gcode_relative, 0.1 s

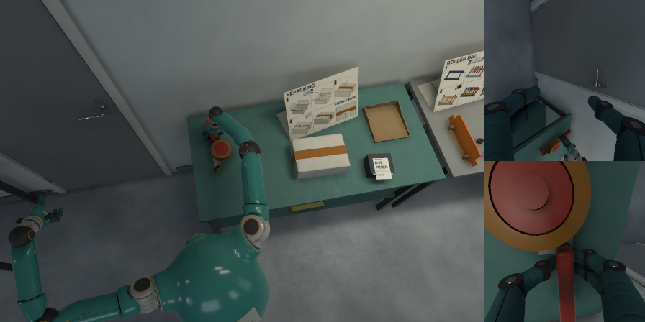R 656 -319 46, 5 19 -98, 20 96 20, 16, tips 0 -17 144, 12 16 147, -12 16 146. L 559 412 376, 66 -25 -70, 66 -25 71, 70, tips 0 44 146, 12 -43 147, -12 -43 146. Base. Camera -137 -101 1595, 35 -17 -92, -50 -87 -3

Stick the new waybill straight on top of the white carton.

T1 G91 G1 X-5.0 Y9.0 Z-4.4 A-3.4 B0.3 C3.6 S0.9
T2 G91 G1 X0.0 Y0.0 Z0.0 A0.0 B0.0 C0.0 S70.5
